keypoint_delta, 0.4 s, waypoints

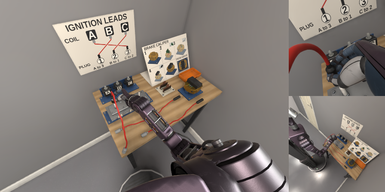R -172 508 396, -88 47 3, 3 0 100, 11, tips 13 25 104, 21 49 106, 6 49 105, -8 36 47, -18 35 42. Base. Head -23 51. Camera 676, 0 78 62, 100 0 0

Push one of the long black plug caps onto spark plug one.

R496489502512520510511520488t502515495i498491497m499493497r500500500l500500500 B500500500 E500499
